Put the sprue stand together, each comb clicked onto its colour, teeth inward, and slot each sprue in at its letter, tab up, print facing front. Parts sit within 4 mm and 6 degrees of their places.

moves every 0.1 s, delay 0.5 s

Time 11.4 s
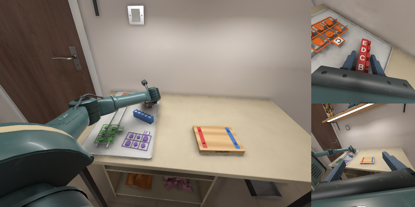C535 R597535237475507597597499525110e591604176 L486617426480562576597500526044e441569336 E535535

hold
hold
hold
L500494499
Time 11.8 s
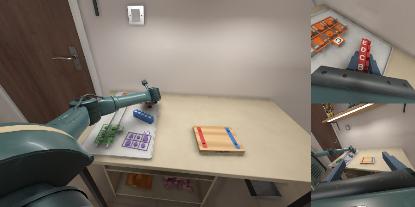C535 R597535237475507597597499525110e591604176 L486617427479562576597500526027e442569336 E535535

L501486498500501500500
L504474495
L507466490500502500500
L513468479500503500500
L520475469500504500500
L525487462500504500500
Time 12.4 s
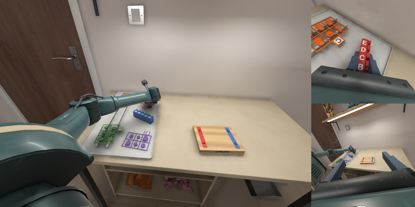C535 R597535237475507597597499525110e591604176 L486616426479562576597500526027e441569336 E535535

L527496458500504500500
L528501456500505500500
L529501455500505500500
L529501456500504501500
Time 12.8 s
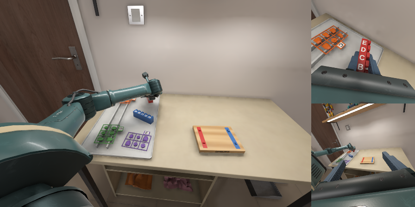C535 R597535237475507597597499525110e591604176 L490604421482562577597500523027e438565337 E535535

L530501454499505501500e514499504
L529501455499505500500e516489507
L529500455500505500500e520484508
L529501455500505500500e526483508
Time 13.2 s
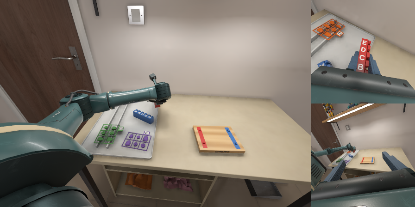C535 R597535237475507597597499525110e591604176 L501600403487561578599500516027e437566336 E535535

L529502455499504500500e531484507
L528505456499504500500e533482506
L528507457500505500500e538483503
L525509461500504500500e537485501
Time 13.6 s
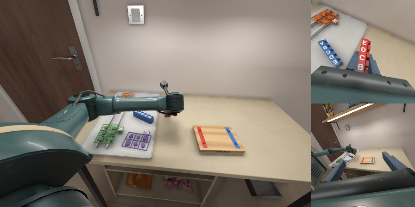C535 R597535237475507597597499525110e592604176 L514600384493561579600500509027e442565338 E535535

L520510468499503501500e533487499
L514508479e524491498
L508505488500501500500e513494499
hold
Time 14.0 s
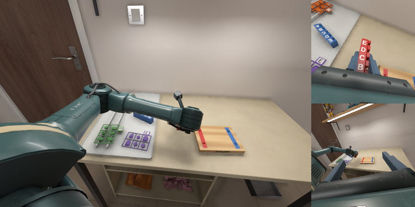C535 R597535237475507597597499525110e591604176 L526601364499562579600500502027e455558341 E535535

hold
hold
hold
hold
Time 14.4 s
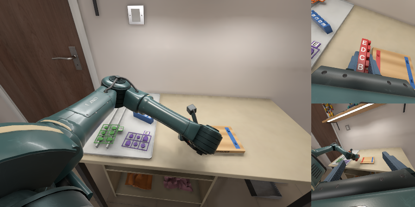C535 R597535237475507597597499525110e591604176 L535605350502562579600500497027e469552340 E535535

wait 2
L505501501
L511502503e512494498
L521503505e520486497
L527503507500501500500e527484494
L529505507e525492493
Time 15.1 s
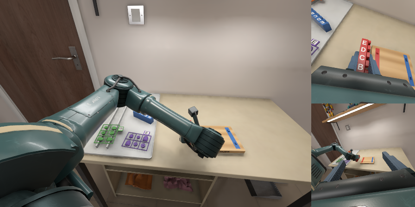C535 R597535237475507597597499525110e591604176 L536605349503561579600500497027e470552340 E535535

L525507506e520502493
L516510504e513504495
L507510502e507504497
L502508501e501506499
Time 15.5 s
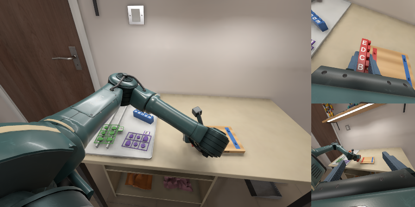C535 R597535237475507597597499525110e591604176 L541606351503561579600500497027e475549339 E535535

L501506500e501506499
L500504500e502502499
L500504500e500501500
hold
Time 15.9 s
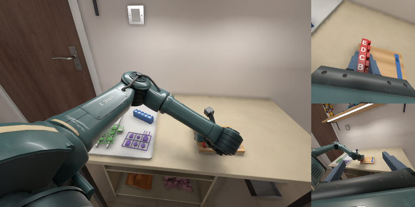C535 R597535237475507597597499525110e591604176 L551609353503561579600500496027e484548336 E535535

hold
hold
L500501500
L500499499
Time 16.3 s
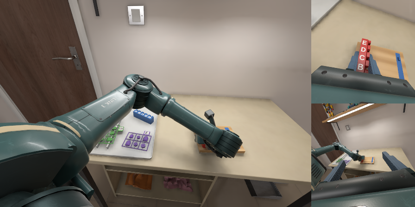C535 R597535237475507597597499525110e591604177 L552612354503561579600500496027e485550336 E535535

hold
L500501500
hold
hold
hold
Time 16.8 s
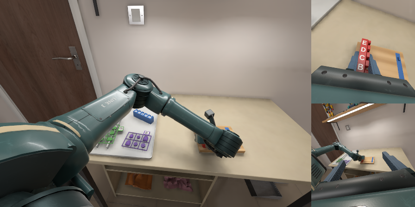C535 R597535237475507597597499525110e592604177 L552611354503561579600500496027e485549336 E535535

L501501499
hold
L500501499
L499501499
hold
L499502500
L500504500
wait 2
L499507500498500501500
L499511500
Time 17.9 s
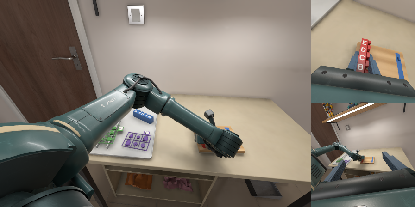C535 R597535237475507597597499525110e592604176 L551611354503561579600500496027e485549336 E535535

L498516499497500501500
L498521499496501502500
L497523499
L497524499
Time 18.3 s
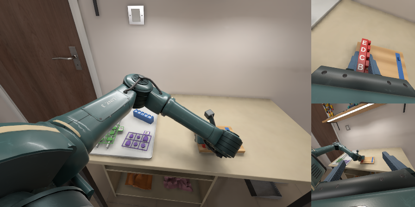C535 R597535237475507597597499525110e592604177 L552611354503561579600500496027e485550336 E535535

hold
L497523499
L498516499497500501500
L499509499498500500500
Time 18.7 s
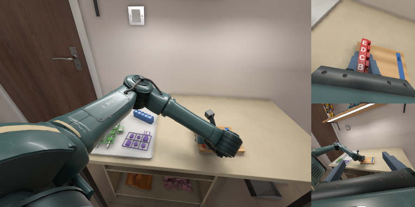C535 R597535237475506597597498525110e592604177 L552612354502561579600501496027e486550337 E535535

L499503500499500500500
L500498500500500499500
L500497500
hold
hold
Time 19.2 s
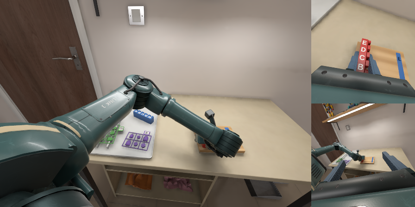C535 R597535237475506597597499525110e592604177 L552612354503561579600501496027e486550336 E535535

L500498500500500499514
L500500500
hold
hold
hold
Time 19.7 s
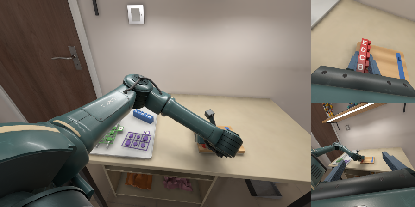C535 R597534237475507597597499525110e592604176 L551611354503561579600501496027e485550336 E535535

L500501500
hold
hold
L500495496500502500510
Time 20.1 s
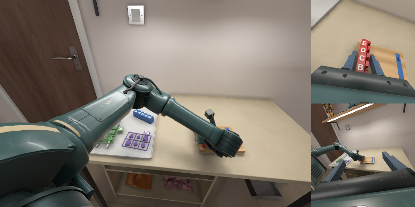C535 R597534237475507597597499525110e592604176 L552611354503561579600500496041e485550336 E535535

L500487491499505500500
L498479487499510500500
L494476488499514501500e480479508
L489481496499516501500e468479510
L483489506498518501500e458483510
L480495512498519501500
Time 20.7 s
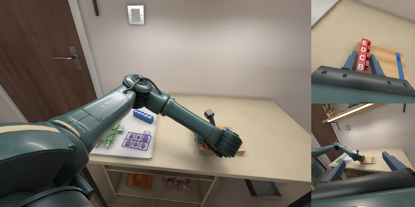C535 R597534237475507597597499525110e592604176 L552611353504561579600500495041e485549336 E535535

L479496514499518501500
L478498514499518501500
L478498515498519501500
L478498514498519501500
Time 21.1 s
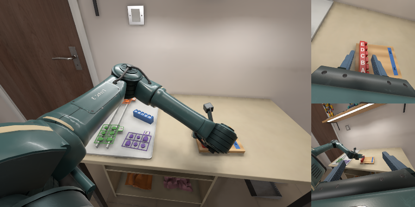C535 R597535237475507597597499525110e591604177 L549602349518563576597501476051e476542340 E535535

L478498514499518501500e450493490
L478499514499518501500e455493487
L478499514498519501500e459497485
L478499513498519502500e462503484
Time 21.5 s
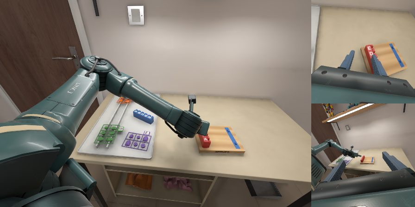C535 R597535237475507597597499525110e591604176 L540600355537565566586502450051e453538342 E535535

L478499513499518502500e466503484
L479500512499518501500e474502486
L480500511500517501500
L480501511500516501500
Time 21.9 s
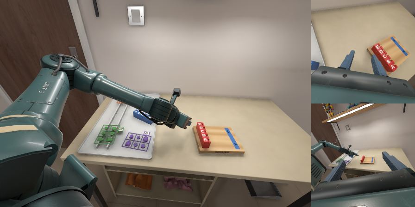C535 R597535237475507597597499525110e591604177 L530600361552568552569502428051e431536338 E535535

L481501511500516502500e487506492
L481500511500516502500e488513493
L479502510500517502500e491514495
L477501511500519501500e495509497
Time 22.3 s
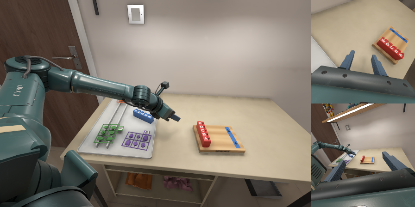C535 R597534237475507597597499525110e592604176 L520599366562570534547501412051e417536331 E535535

L476501512500520501500
L476501513500519501500
L476502513500519502500
L475502513500519502500
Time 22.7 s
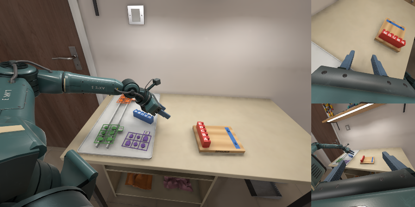C535 R597535237475507597597499525110e591604176 L512600371566572521528502404051e411538328 E535535

L475503513501519502500
L474504513501519502500
L475504513501519502500
L475504513501518502500
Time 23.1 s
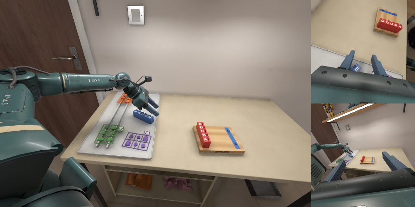C535 R597535237475507597597499525110e591604177 L500601377568574500498502400051e410542327 E535535

L477503513500516501500
L481503510500513501500
L487502506501509501500
L493501503501505501500
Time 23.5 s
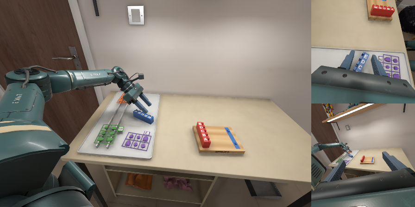C535 R597535237475507597597499525110e591604176 L489602383562576481470501405051e416543331 E535535

L497500502500502501500
hold
L500501500
hold
